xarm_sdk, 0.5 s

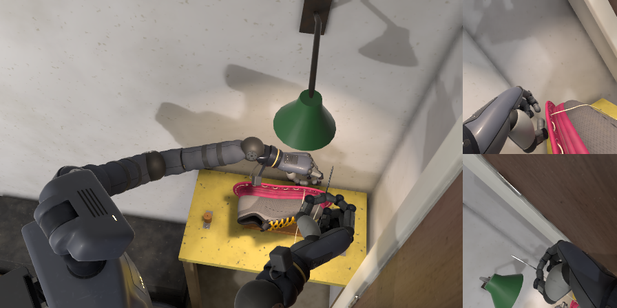R 455 -199 789, 55 83 -9, 83 -56 -2, 0, tips 17 40 107, 19 50 108, 6 44 69, -10 41 61, -21 40 56. L 708 51 223, 38 -39 -84, -65 53 -55, 5, tips 18 -33 106, 18 -61 108, 7 -44 74, -10 -40 66, -22 -39 60. Base. Camera 119 -448 1487, 28 47 -83, 87 -50 1
right.set_servo_cartesian([454.9, -199.0, 789.2, -167.4, -84.6, 43.6])
right.set_gripper_position(0)
right.move_thumb(17.4, 39.5, 106.9)
right.move_index(19.3, 50.4, 108.4)
right.move_middle(6.0, 44.1, 69.0)
right.move_ring(-9.6, 41.0, 61.4)
right.move_little(-21.1, 39.5, 55.7)
left.set_servo_cartesian([708.3, 51.1, 223.3, -146.8, -2.9, -131.2])
left.set_gripper_position(42)
left.move_thumb(17.6, -32.8, 106.3)
left.move_index(17.9, -61.4, 108.3)
left.move_middle(6.7, -43.8, 74.1)
left.move_ring(-9.9, -40.1, 65.8)
left.move_little(-21.5, -39.2, 59.5)
base.move(0.0, 0.0, 0.0)

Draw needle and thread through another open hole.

right.set_servo_cartesian([497.9, -151.7, 681.1, -172.3, -69.1, 48.4])
right.move_thumb(18.4, 44.4, 104.6)
right.move_index(20.3, 45.0, 105.2)
right.move_middle(5.8, 44.1, 69.2)
right.move_ring(-9.7, 41.0, 61.4)
right.move_little(-20.8, 39.5, 55.6)
left.set_servo_cartesian([708.0, 51.0, 223.4, -146.8, -2.9, -131.2])
left.set_gripper_position(37)
left.move_thumb(17.6, -32.9, 106.3)
left.move_index(17.9, -61.3, 108.2)
left.move_middle(6.7, -43.9, 74.3)
left.move_ring(-9.9, -40.0, 65.8)
left.move_little(-21.3, -39.3, 59.6)
